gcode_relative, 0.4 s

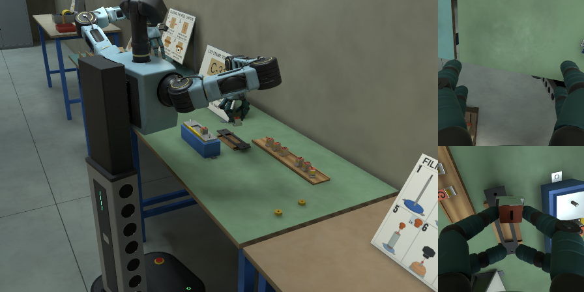R 401 -119 155, 1 -1 -100, -92 39 -1, 21, tips 19 -19 130, 19 18 132, -19 13 105, -19 -13 105. L 364 438 314, 0 0 -100, 0 -100 0, 112, tips 19 66 131, 19 -66 131, -19 -66 131, -19 66 131. Base. Camera -736 -1400 826, 57 70 -42, 77 -63 0

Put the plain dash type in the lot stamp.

T1 G91 G1 X-53.5 Y86.7 Z-3.8 A0.0 B0.2 C6.8 S6.3
T2 G91 G1 X0.1 Y0.9 Z-0.3
